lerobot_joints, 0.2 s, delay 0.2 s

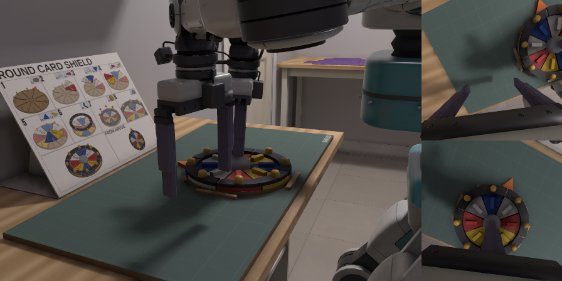R joints 92 1 -107 93 -92 72 76, 388 63 71, 5 1 -100, 29 -96 0, 0. L joints 69 72 -77 124 -99 88 37, 360 308 104, 0 0 -100, -25 -97 0, 128. Torso joints 309. Base. Camera 66 874 359, 42 -86 -29, -90 -43 -2
{"right_j1.pos": 91.9, "right_j2.pos": 1.1, "right_j3.pos": -107.2, "right_j4.pos": 92.8, "right_j5.pos": -92.1, "right_j6.pos": 72.0, "right_j7.pos": 75.6, "right_grip.pos": 0, "left_j1.pos": 69.5, "left_j2.pos": 72.1, "left_j3.pos": -77.2, "left_j4.pos": 123.8, "left_j5.pos": -98.7, "left_j6.pos": 87.8, "left_j7.pos": 37.0, "left_grip.pos": 100, "t1.pos": 308.8, "forward.pos": 0.0, "left.pos": 0.0, "turn_left.pos": 0.0}

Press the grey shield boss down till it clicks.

{"right_j1.pos": 91.0, "right_j2.pos": 0.8, "right_j3.pos": -107.9, "right_j4.pos": 92.1, "right_j5.pos": -92.8, "right_j6.pos": 71.4, "right_j7.pos": 75.6, "right_grip.pos": 0, "left_j1.pos": 69.5, "left_j2.pos": 72.0, "left_j3.pos": -77.2, "left_j4.pos": 123.6, "left_j5.pos": -98.6, "left_j6.pos": 87.8, "left_j7.pos": 36.8, "left_grip.pos": 100, "t1.pos": 308.7, "forward.pos": 0.1, "left.pos": 0.0, "turn_left.pos": 0.0}
